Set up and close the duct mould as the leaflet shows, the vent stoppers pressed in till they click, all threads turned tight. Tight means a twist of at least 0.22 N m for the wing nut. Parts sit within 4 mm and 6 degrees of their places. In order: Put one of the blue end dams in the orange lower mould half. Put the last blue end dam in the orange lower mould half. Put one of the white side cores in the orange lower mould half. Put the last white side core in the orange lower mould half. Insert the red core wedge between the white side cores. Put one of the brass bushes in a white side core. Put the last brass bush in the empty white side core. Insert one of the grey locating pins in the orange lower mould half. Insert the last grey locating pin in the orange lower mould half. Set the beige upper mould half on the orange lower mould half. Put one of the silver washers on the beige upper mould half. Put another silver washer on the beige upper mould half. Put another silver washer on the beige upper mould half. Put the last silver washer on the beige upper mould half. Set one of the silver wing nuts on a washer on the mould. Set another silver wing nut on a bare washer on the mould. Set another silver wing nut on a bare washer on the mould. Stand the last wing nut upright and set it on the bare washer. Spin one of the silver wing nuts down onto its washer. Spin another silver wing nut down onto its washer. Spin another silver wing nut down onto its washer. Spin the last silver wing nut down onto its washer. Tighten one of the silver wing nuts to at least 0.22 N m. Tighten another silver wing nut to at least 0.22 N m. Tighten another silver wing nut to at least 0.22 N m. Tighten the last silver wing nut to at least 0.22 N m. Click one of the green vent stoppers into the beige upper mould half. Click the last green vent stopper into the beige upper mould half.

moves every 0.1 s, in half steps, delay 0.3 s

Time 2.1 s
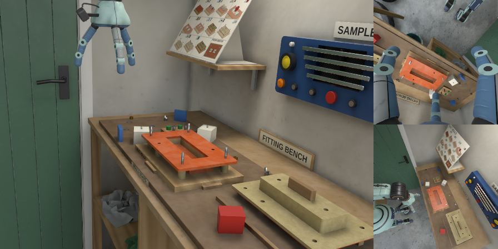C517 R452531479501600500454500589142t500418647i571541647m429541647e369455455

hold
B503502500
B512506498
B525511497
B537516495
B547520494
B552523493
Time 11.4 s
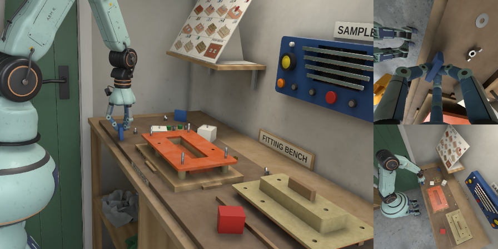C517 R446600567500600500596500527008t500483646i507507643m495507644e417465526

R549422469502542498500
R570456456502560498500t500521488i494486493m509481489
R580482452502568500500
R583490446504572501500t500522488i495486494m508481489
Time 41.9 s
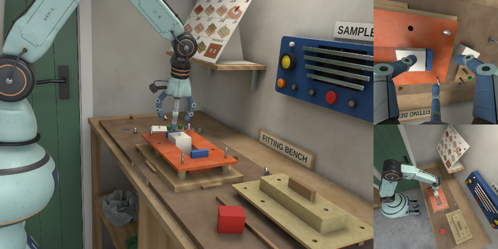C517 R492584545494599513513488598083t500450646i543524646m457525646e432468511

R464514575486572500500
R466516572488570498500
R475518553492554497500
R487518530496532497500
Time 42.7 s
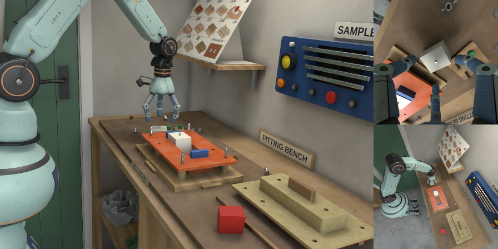C517 R480590569500600500581500559083t500450646i543524646m457525646e430472526

R500514500
R500528500
R500540500
R500544500
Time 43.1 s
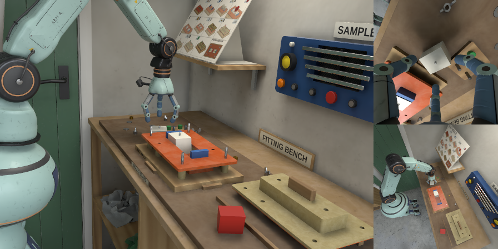C517 R480591569500600500581500558083t500450646i543524646m457525646e430472526

R500536500500498500500
R500526500
R500514500
hold
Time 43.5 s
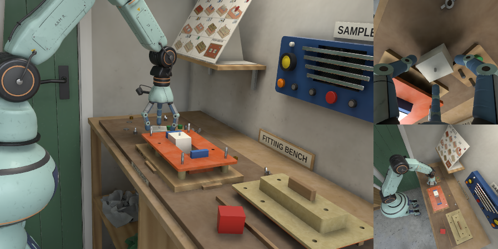C517 R480600569500600500581500559083t500450646i543524646m457525646e434476529

hold
Rt500505500i495498500m504497500
hold
Rt500505500i495498500m504497500
Rt500505500i496497500m504498500
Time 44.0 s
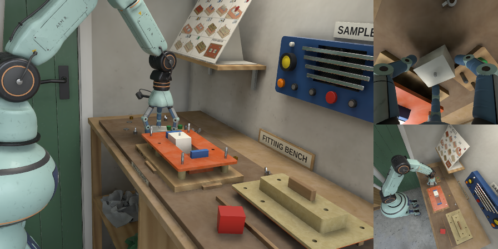C517 R480602569500600500581500559083t500451646i543524646m457525646e434477530

Rt500505500i496497500m504498500
Rt500505500i496497500m504498500
Rt500505500i496498500m504498500
Rt500505500i496498500m504498500
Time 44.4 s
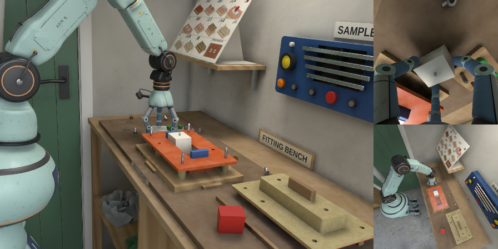C517 R480601569500600500581500559070t500457647i537522646m462521646e434477530

Rt500499500i496498500m501500500
Rt500504499i495497499m505497499
Rt500513497i485491496m516490496
Rt500522493i476486490m525485490
Rt500523492i474485489m527484489
hold
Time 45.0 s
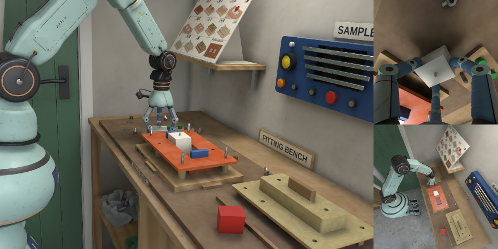C517 R480601569500600500581500559061t500461647i533519646m466520646e434477530

Rm526483489
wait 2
R500488500
R500476500
R500454500
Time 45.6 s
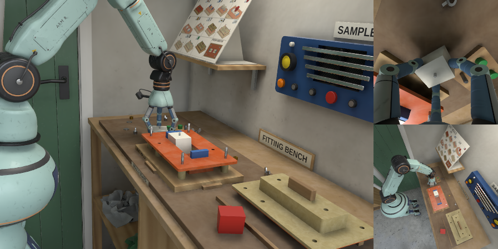C517 R480602569500600500581500559057t500464646i531518646m468520646e434477530

R500432498
R506408491
R512398476500498500500m525482489
R525424443500492498500
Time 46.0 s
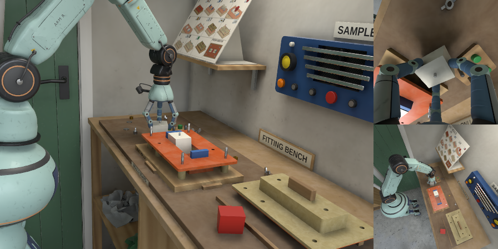C517 R480592569500600500581500559057t500464646i531518646m468520646e430473526

R538458411501486496500
R547482394501484496500
R550494390501484496500
R548500390501484496500
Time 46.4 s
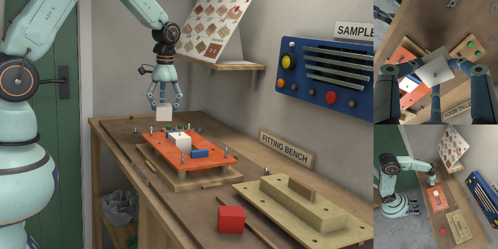C517 R486576557502600501577498564057t500464646i530518646m467519646e425465517

R548502388501484496500
R550500388501484496500
R548500390499484496500
R547502394499484494500
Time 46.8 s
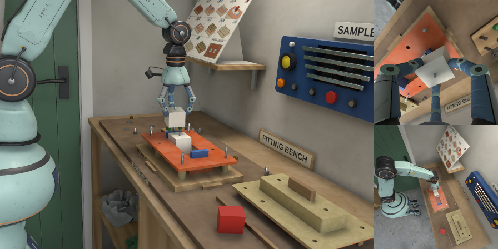C517 R496576533504600503569495572057t500464646i530518646m467519646e426464508

R541504405499486496500
R529516434498490498500
R515526468i477485490m525481489
R506520491
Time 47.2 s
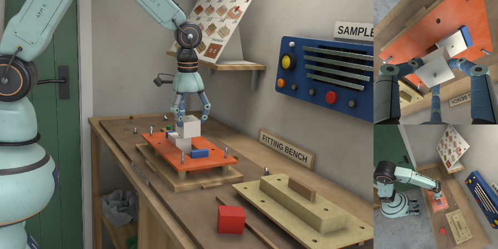C517 R506576511507600504560493580057t500463646i530518646m467519646e430465501

R500506498500500498500
hold
hold
R500514500
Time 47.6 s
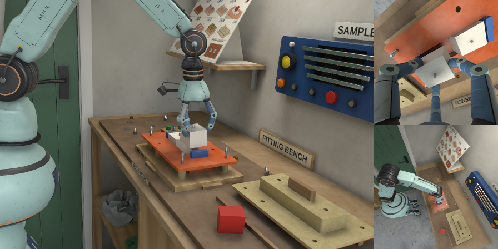C517 R508580506508600504558493581057t500463646i530518646m467519646e433467499

R500528500500498500500
R500528500
R500518500
R500510500
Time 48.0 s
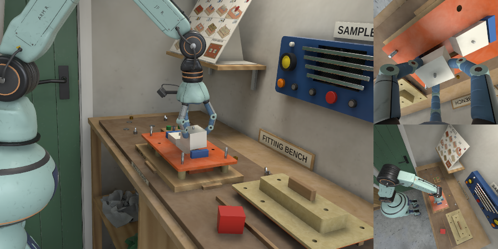C517 R508583506508600504557492582057t500463646i530518646m467519646e435468499

R500508500
R498506500
R496504499
R496504499498500502500
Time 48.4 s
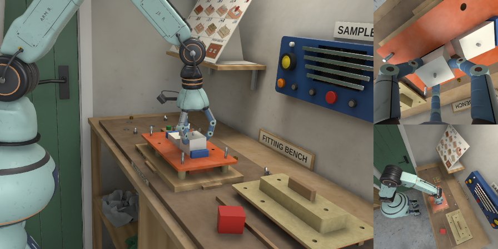C517 R508586506508600504557492582057t500463646i530518646m467519646e436469500

R500506500497500506500
R506508503496500510500
R508508503494500513500
R506504503
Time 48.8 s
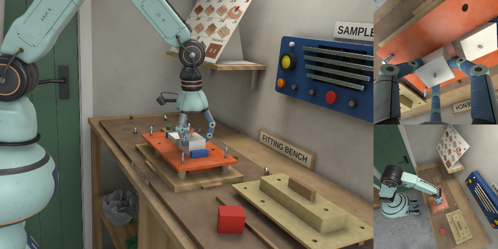C517 R508587506506600503557494582057t500463646i530518646m467519646e437470500

hold
hold
hold
R500512500
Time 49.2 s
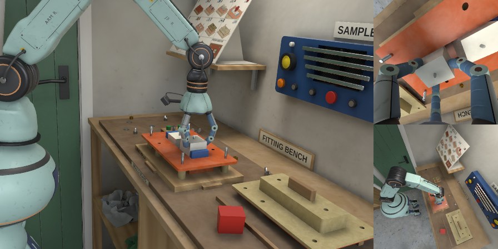C517 R509589507500600500557500582057t500463646i530518646m467519646e441472501

R500524500i478485490m525480488
R500524500
R500520500t500517495i483488493m519485492
Rt500506499i494496499m507495499
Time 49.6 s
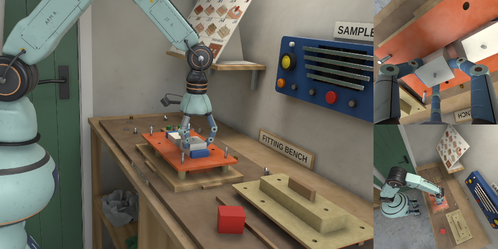C517 R509591507500600500557500582057t500463646i530518646m467519646e442473501

R500502500t500499500i501501500m499501500
Rt500497500i503502500m498502500
Rt500496500i504503500m496502500
Rt500493500i508505500m494504500
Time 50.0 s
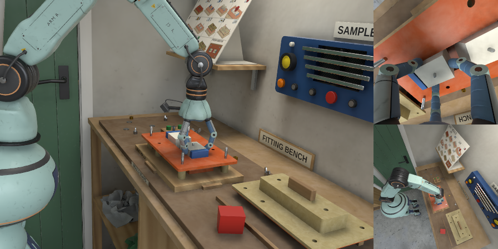C517 R509594507501600500557500582061t500461646i532519646m466520646e443474501

Ri507504500m495503500
Rm497502500
Rt500499500
hold
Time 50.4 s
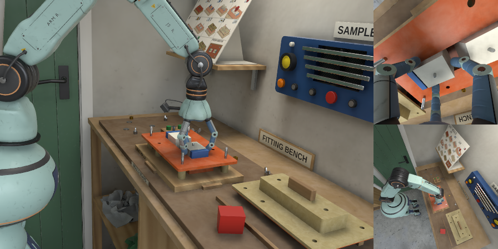C517 R509594507501600500557500582074t500455646i538522646m461523646e443474501

hold
R500480500t500503500i497498500m503498500
R501460496500502500500t500508499i491494499m509494499
R506442475500508500500t500503500i496497500m504497500
R512438449500516502500t500498501i502501501m498501501
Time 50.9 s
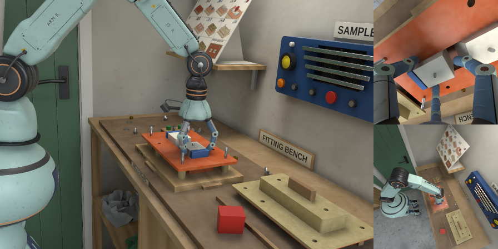C517 R509593507501600500557500582075t500455646i539523646m460523646e443474501

R521462420500526502500t500496501
R526494399500534500500m497502500
R530512389500538500500
R527514391500538500500
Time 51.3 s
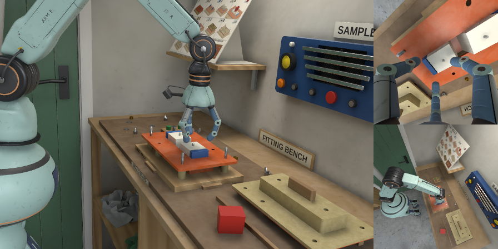C517 R511581496500600500567500575071t500456647i537522647m462521647e439471497

R528514389498538500500
R528514389498538500500
R528514389498536500500
R527514391498536500500
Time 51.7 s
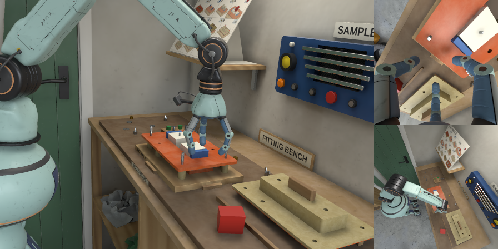C517 R517584472500600500585500553073t500456647i539522647m462522646e445475486

R527514391498536500500
R527514391498536500500
R527512395500536498500
R523512406500532498500
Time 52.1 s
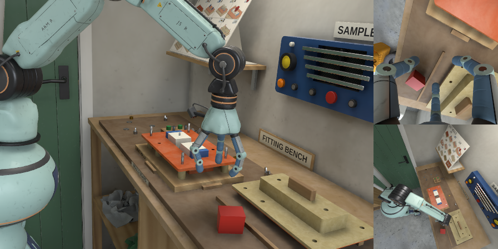C517 R523587448500600500596500528073t500456647i539522647m462522646e452484475

R517508430498522500500
R511506453498516500500
R505502481
R501502494
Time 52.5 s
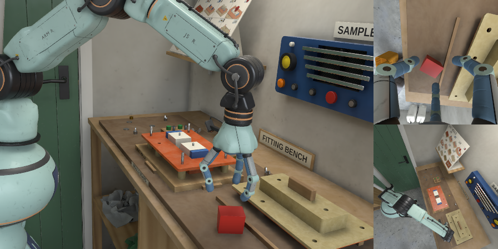C517 R528589428500600501600500505073t500456647i539522647m462522646e457494464

hold
R500500500
R502500500
R500512500
R500526500
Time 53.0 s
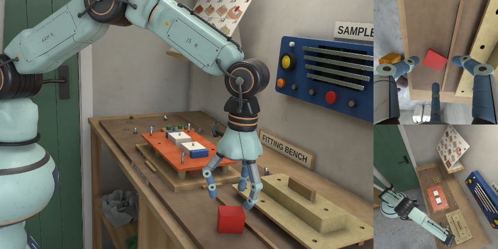C517 R529590425500600500600500501073t500456647i539522647m462522646e457495462

R500540498
R500546498500498500500
R500538500
R500524500
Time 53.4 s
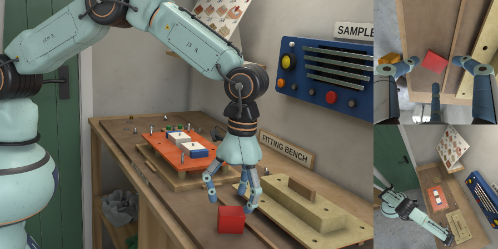C517 R529595425500600500600500502073t500456647i539522647m462522646e458497462

R500512500
hold
hold
Rt500505500i496497500m504498500
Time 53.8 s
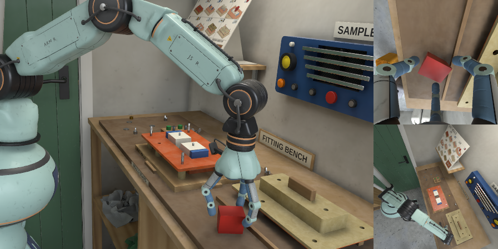C517 R529601425500600500600500502073t500456647i539522647m462522646e460500461

hold
Rt500505500i495497500m504498500
Rt500506500i495498500m504498500
Rt500506500i495498500m504498500
Rt500506500i495497500m504498500
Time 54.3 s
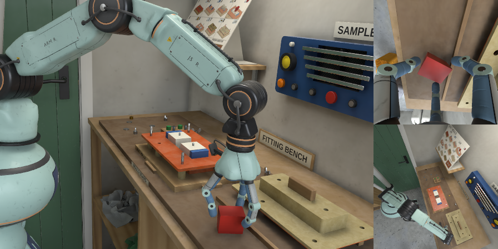C517 R529601425500600500600500502066t500460647i536520647m464521646e460500461

Rt500506500i495497500m504497500
Rt500506500i495497500m504497500
Rt500506500i495497500m504498500
Rt500506499i495497499m504498500
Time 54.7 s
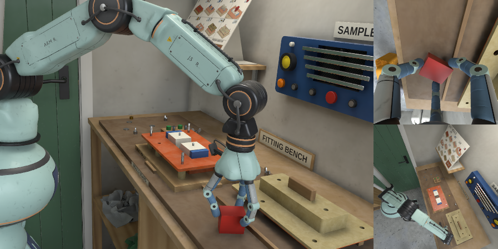C517 R529601425500600500600500502052t500467647i529517647m469518646e460500461

Rt500502499i498499499m501500500
Rt500509496i488493495m511493496
Rt500517493i479488490m521488490
Rt500522490i472484485m528484485
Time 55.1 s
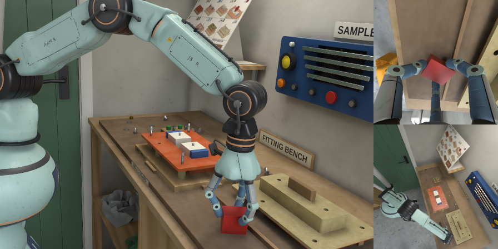C517 R529601425500600500600500502045t500472647i527515647m471516647e460500461

Rm527486487
hold
Rt500519492
hold
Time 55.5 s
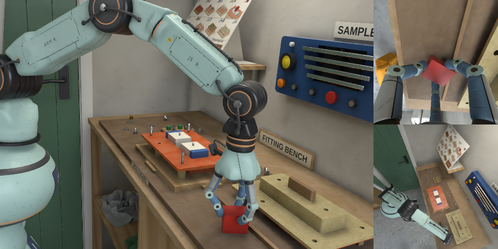C517 R529601425500600500600500502040t500475646i525514646m474515645e460500461

hold
R500490500
R500476500
R500456500
R497436504
R492420523500498500500
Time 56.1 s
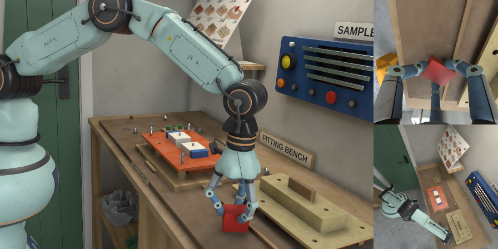C517 R529598425500600500600500502040t500475646i525514646m474515645e459499461

R484418548500494500500
R477442581500488498500i473486486
R469474604502486498500
R466488614502484498500
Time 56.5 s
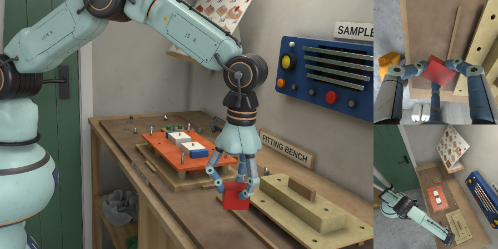C517 R527583430501600500600499504040t500475646i525514646m474515645e454489466

R466490614502484498500
R466492614502484498500
R466492614502484498500
R466490614500484498500
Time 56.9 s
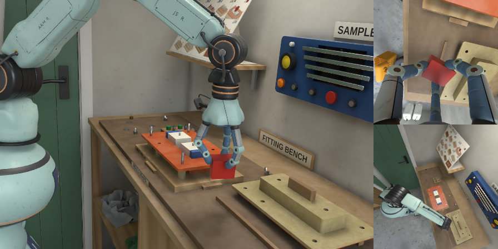C517 R520579454503600501599497516040t500475646i525514646m474515645e446477478

R466490614500484498500
R466492612502484498500i473486486m527488488
R466492612502484500500
R466490612502486498500
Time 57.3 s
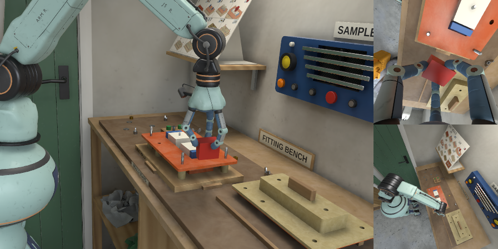C517 R513577479504600501596495528040t500475646i525514646m474515645e437469490

R466494612502486498500
R467504604502486498500
R471518593502486498500
R483530554
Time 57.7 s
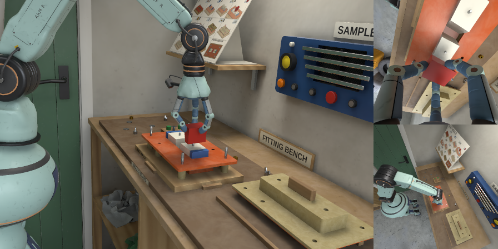C517 R506576503506600502592494538040t500475646i525514646m474515646e430465498

R495536519
R502526502502498500500
Ri472487486m527487487
R498500498500500500500
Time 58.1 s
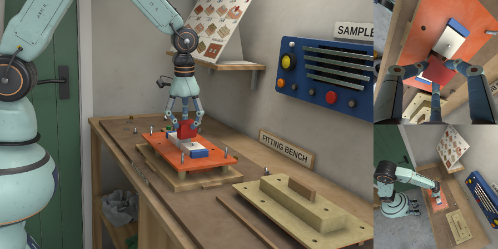C517 R502581517506600503590493544040t500475646i525514646m474515646e430465503

hold
hold
R500510500
R498520502498500498500
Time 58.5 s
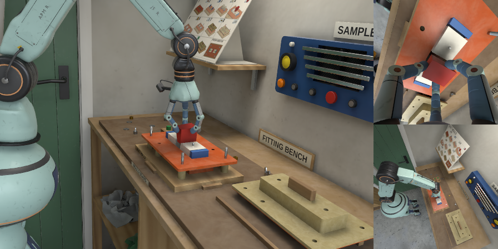C517 R502582517506600504589493544040t500475646i525515646m474515646e431466503

R498518502
R500510500
R498506498
R496504497
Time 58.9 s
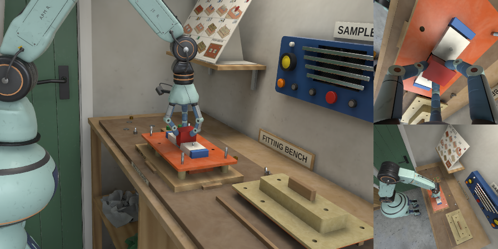C517 R501586517507600503589492544040t500475646i525515646m474515646e432467503

R498504500500500502500
R502506502497500506500
R506508503494500509500
R508508503494500511500
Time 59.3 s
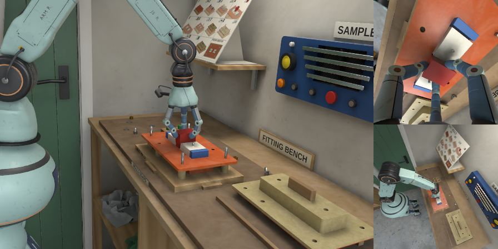C517 R501587516507600503589493544040t500475645i525515646m474515646e433467504

R506504503496500510500
hold
hold
hold
